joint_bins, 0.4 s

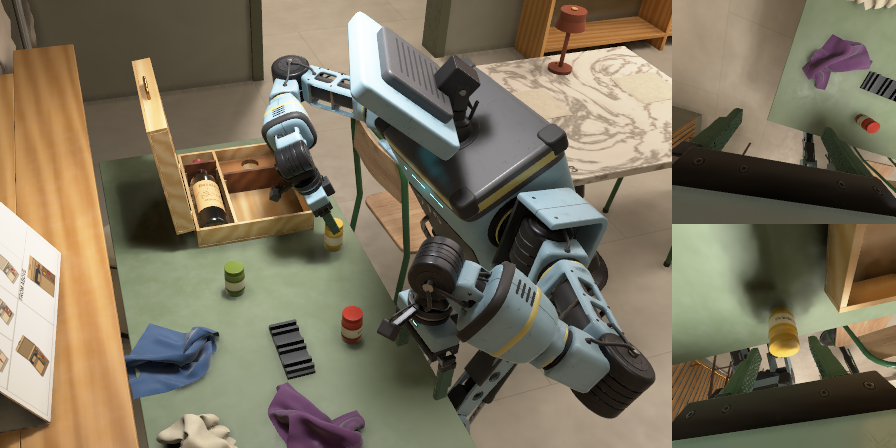R joints 118 64 -99 137 108 -87 80, 266 -238 89, -43 7 -90, -14 -99 -1, 66. L joints 128 72 -70 115 106 -115 47, 400 381 284, 0 0 -100, 0 -100 0, 110. Torso joints 390. Base. Camera 888 1020 1192, -35 -70 -62, -90 43 3

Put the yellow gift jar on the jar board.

125 126 116 130 116 138 129 147 128 128 128 128 128 128 128 255 127 128 128 128
